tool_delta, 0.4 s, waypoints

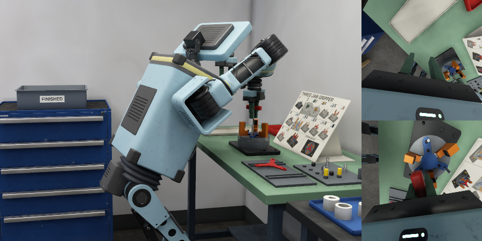R 341 318 2046, 1 100 0, 71 -1 71, 17. L 240 180 2375, 0 100 0, 78 0 -63, 38. Base. Camera 487, 0 17 99, 100 -1 0

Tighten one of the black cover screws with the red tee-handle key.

R501501491500500494483 L500500500499500501500 B500500500
